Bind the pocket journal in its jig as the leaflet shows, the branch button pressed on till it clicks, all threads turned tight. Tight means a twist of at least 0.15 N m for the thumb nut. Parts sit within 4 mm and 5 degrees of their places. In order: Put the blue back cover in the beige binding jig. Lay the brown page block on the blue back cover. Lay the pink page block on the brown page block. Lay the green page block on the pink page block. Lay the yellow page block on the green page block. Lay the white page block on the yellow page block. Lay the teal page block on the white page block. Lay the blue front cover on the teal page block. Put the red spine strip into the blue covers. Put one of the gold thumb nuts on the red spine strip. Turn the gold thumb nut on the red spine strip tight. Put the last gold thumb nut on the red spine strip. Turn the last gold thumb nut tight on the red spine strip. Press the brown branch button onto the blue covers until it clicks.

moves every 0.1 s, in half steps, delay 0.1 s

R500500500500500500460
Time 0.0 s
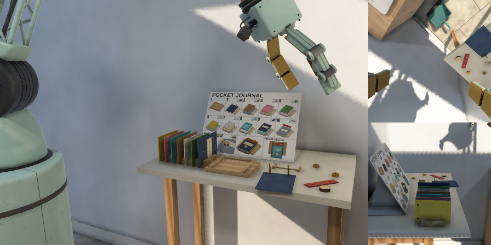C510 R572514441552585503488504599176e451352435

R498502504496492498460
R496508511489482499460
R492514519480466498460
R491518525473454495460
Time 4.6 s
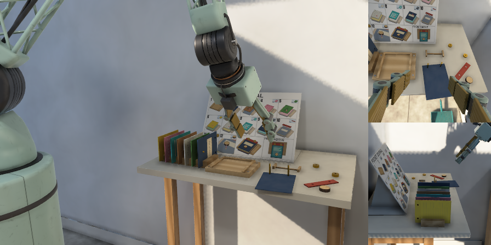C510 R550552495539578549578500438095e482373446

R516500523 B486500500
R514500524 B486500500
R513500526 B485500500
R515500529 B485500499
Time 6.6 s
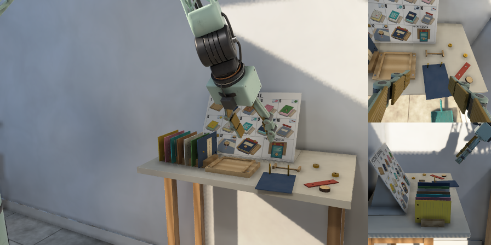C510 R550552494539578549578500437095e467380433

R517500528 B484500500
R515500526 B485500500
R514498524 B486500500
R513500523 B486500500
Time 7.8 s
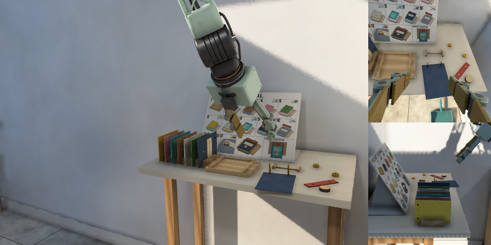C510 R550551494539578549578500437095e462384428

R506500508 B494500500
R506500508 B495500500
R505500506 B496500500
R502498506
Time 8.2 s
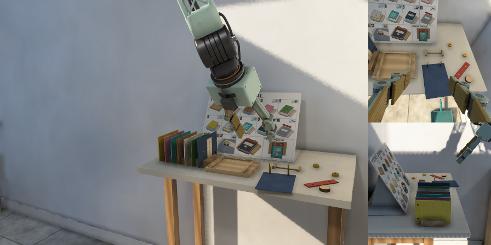C510 R550552494539578549578500437095e461385426

hold
R501500502
hold
hold
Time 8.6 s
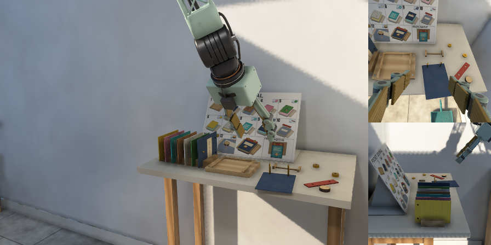C510 R550551494540578549578500437095e461385426

hold
R512512509498496501497
R528526519498492501500
R548546531497486502500
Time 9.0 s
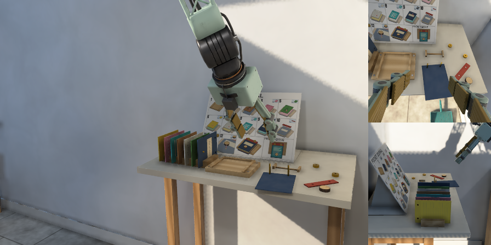C510 R551553495538578549579500439092e461386427

R558556541497480502500
R566562545497478502500
R567562546497478502500
R562554543498482501500
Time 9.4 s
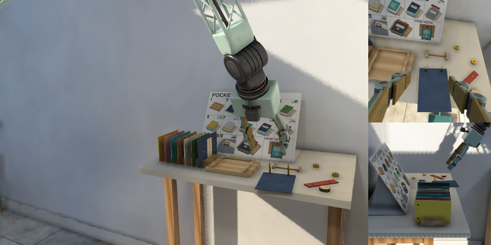C510 R563565504529581551587500451092e473399431

R550544534497486500500
R534530524499490498500
R517510515
R507502505
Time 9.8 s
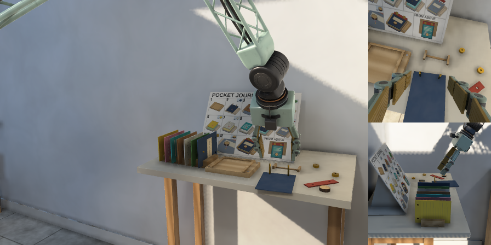C510 R572573510522583551592501460092e483414434

hold
hold
hold
R503514508502500499494
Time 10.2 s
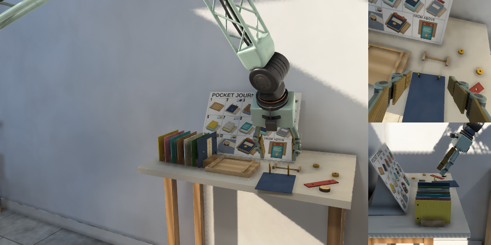C510 R573573510523582552592500460092e483414435

R508532517
R513552526
R514556530
R510550525
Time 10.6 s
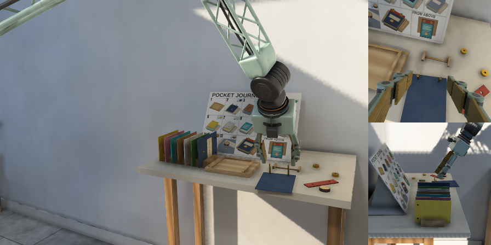C510 R574581514523582552592500460086e486420437

R509536521
R506522513
R505516509
R502510506
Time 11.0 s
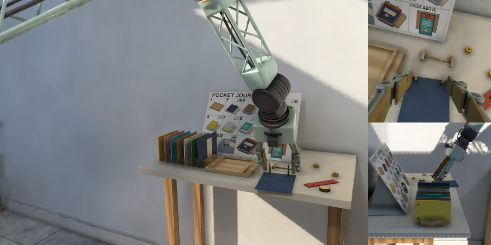C510 R576588518523582552592500460086e489427441

hold
hold
hold
R500500500500500500464
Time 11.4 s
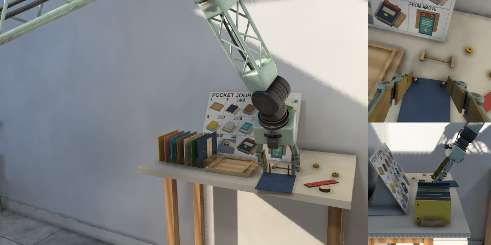C510 R576589519523582553592500460086e489429441

hold
hold
hold
hold
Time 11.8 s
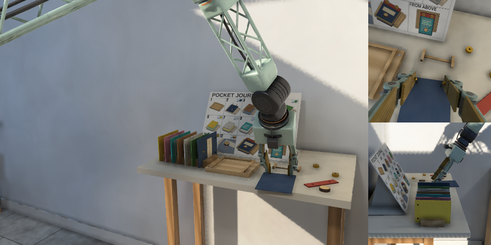C510 R576589519523582553592500460069e489429441

hold
R500492500
R500476500
R496458501
R489444509
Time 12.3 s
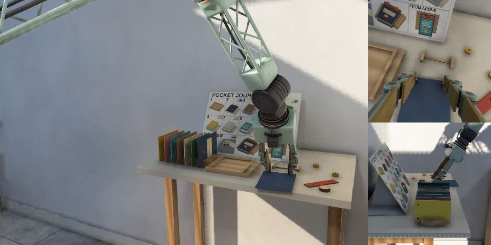C510 R576587519524582553592500460068e489427441

R471448528500502500500
R445462553498506501500
R425484572498508501500
R416496581498508501500
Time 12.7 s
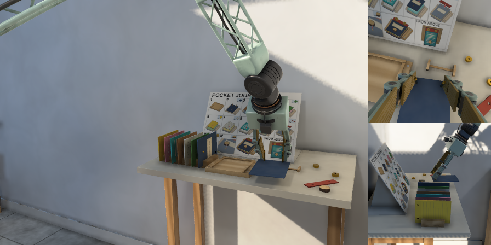C510 R569576526525581553590500457068e479417447

R413504584500506500500
R410506586500506500500
R420508576500506500500
R438514557498504501500
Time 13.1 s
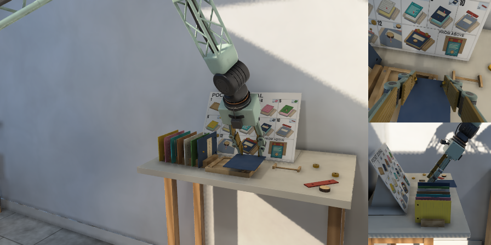C510 R553577542527581551588500453068e471414457

R463518534
R483518514
R495512504
hold
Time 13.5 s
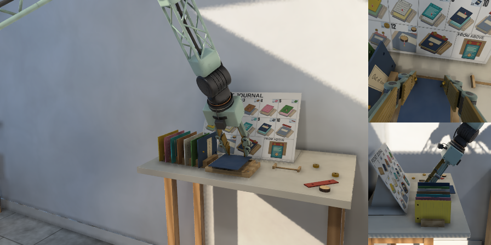C510 R544580550529582549587499451068e466415465

hold
hold
R499500498500502500500
R499504498
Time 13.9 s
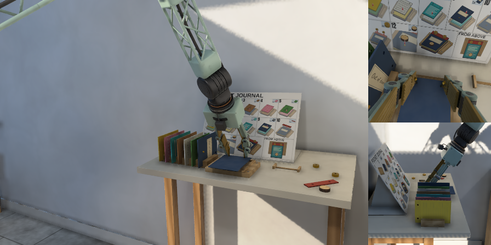C510 R544581550528582550587500451068e466416464

R500508497
R502512499500500497500
R500512500
R500510503
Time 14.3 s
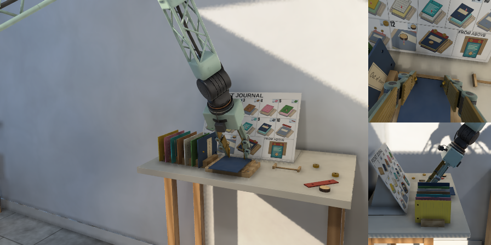C510 R544582550529582550587500451068e466417465

R502508503
R502506503
R501504502
hold
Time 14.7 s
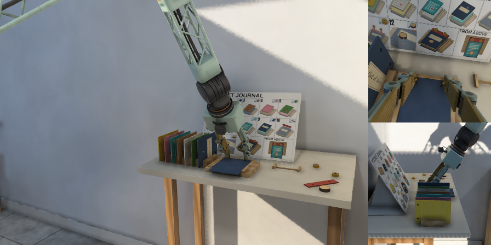C510 R544584551529581550587499450068e467418466

hold
R500502500500500500519
hold
hold
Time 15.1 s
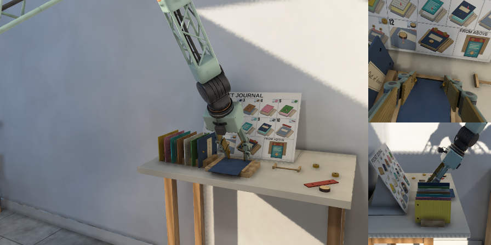C510 R544584551529581550587499451069e467419466

hold
hold
hold
R499496498
R495484491
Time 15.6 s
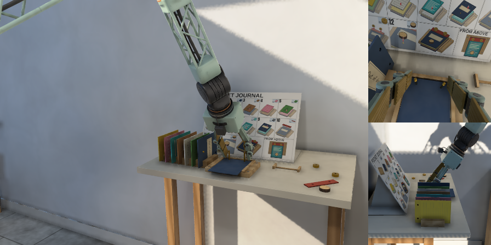C510 R544585551529581550587499450088e467419466

R488468479
R480452465
R472448458503500500460
R467462458506500498460
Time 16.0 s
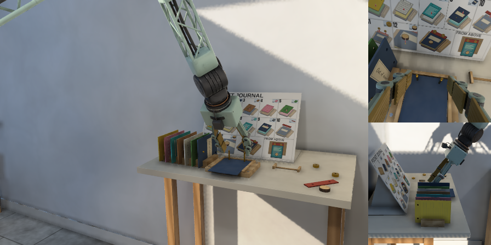C510 R541577545530581551587499450088e465412463

R465482459510500497460
R463496453513498494460
R459500445515498493460
R453500438517498492460
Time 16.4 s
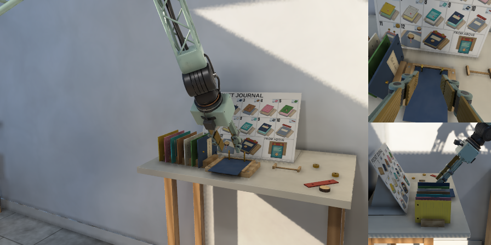C510 R534573536533575557587499450049e462404456

R439498423521498488472
R428498419526500487500
R417504440527500486500
R411510481526500487500
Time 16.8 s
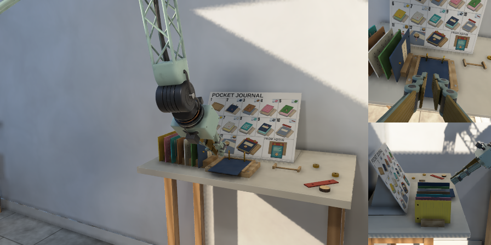C510 R521572520540563567586499449014e466403450

R405516529524500489500
R403518564520502489500
R404522581518502491500
R405518583518502491500
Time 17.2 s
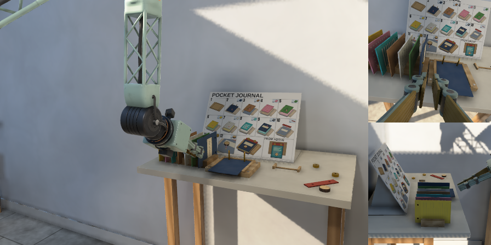C510 R499576529546548575585499448014e464417469

R406518582520502489500
R408518578519502488500
R429516559514502492500
R456510538511502494500
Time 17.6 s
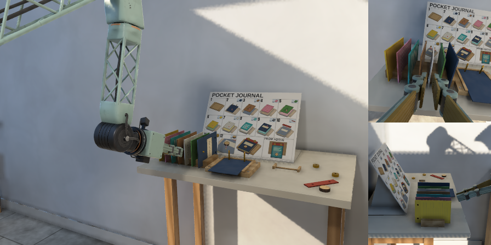C510 R483579542550538578585499447014e454428487

R478504520
hold
hold
hold
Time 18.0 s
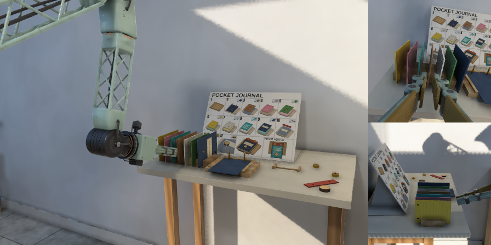C510 R479579545551534579584500446014e448434496

hold
R507498512
R515498526
R525498539500498500500
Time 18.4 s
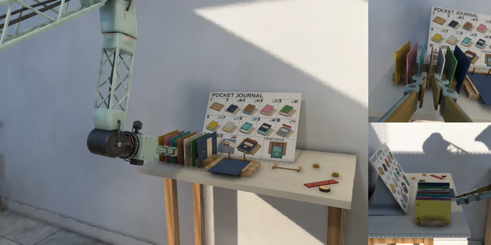C510 R480579548551534579584500446014e448434496

R528498542
R523498535
R513498523
hold
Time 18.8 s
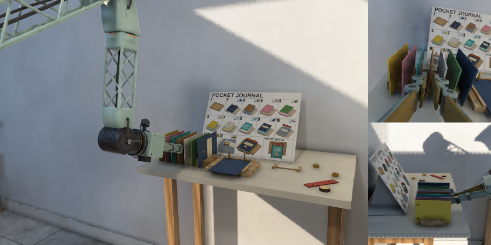C510 R485579555550533580585500447014e448433495

hold
R500500500
hold
R500500500500500500486
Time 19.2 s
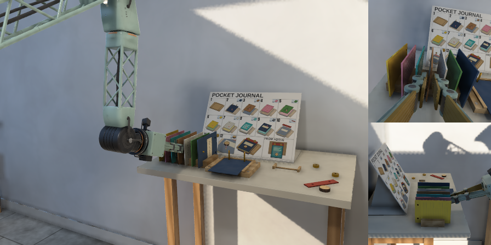C510 R485579556550534580585500447014e448433495

hold
hold
hold
hold
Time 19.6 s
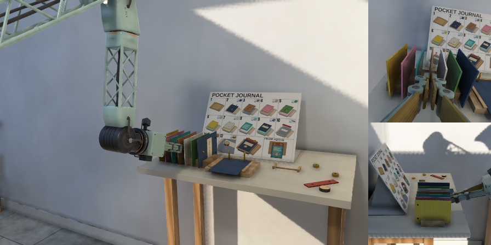C510 R485579555550534580585500447003e448433495

hold
R500498500
R500488500
R500470500
R500440500
R500410500
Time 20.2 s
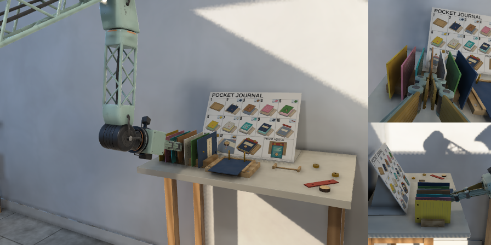C510 R485576556550534580585500447003e447430494

R499386498
R502380496496500498500
R514404489490500485500
R527438476481498469500
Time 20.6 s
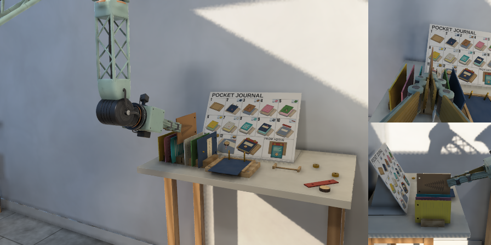C510 R485555555550534579585499447003e439408483

R544482465472498451500
R552512453466498438500
R560530447463500430500
R563536445460500427500
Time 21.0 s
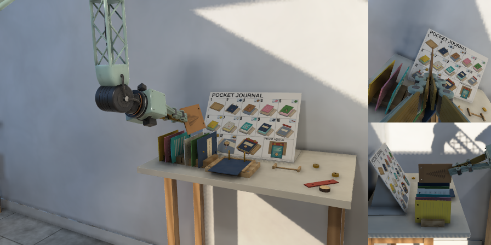C510 R495549547560532573578456455003e441406480

R562536443458500424500
R563536445458500424500
R565538444458500424500
R565542441458500424500
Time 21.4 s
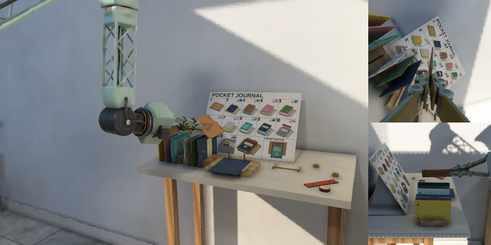C510 R506555537571521568548416475003e450419484

R561556444465500433500
R551574452477500452500
R540586463489500473500
R527584473496500488500
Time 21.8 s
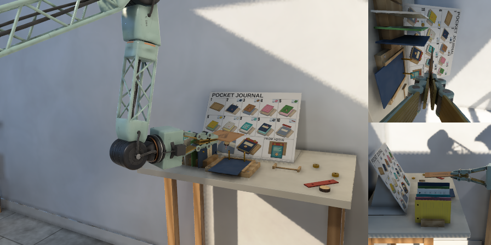C510 R520568525576504565504400502003e472451484

R513566484
R507540492
R500518497
hold
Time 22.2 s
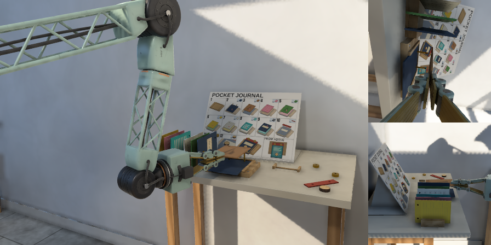C510 R522579522576501565500400502003e476463483

hold
R500500500
hold
R500504500502500499500
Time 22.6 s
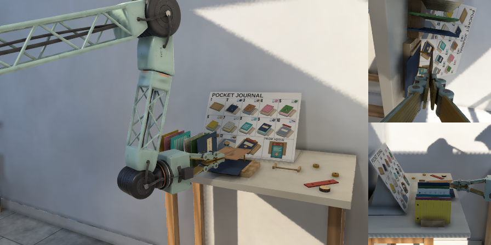C510 R522580522576503565501400503003e476462483

R498510501503500498500
R498514501
R500514503
R501510502
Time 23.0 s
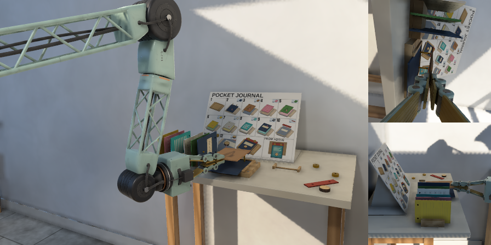C510 R522582522576501565500400501003e477465484

R501506502
R500502500
hold
hold
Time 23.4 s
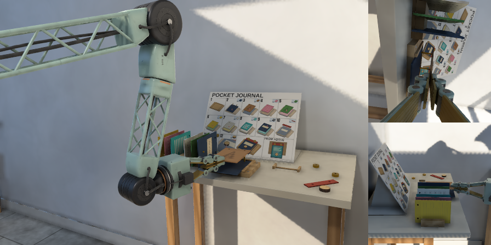C510 R522583522576500565500400501003e477468484

R500494500
R500488500
R498484497
R498488494
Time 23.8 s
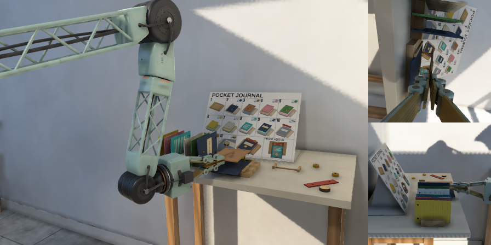C510 R522582523576501565500400501003e476466484

R499492496
hold
hold
hold
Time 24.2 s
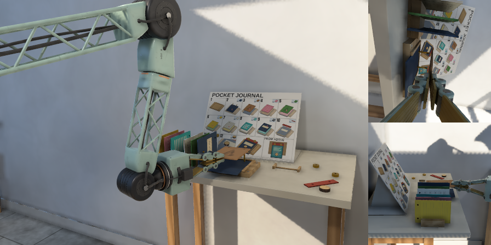C510 R522580522576501565501400502003e476464484

R500506500
R498512501
R500516503
R501514502
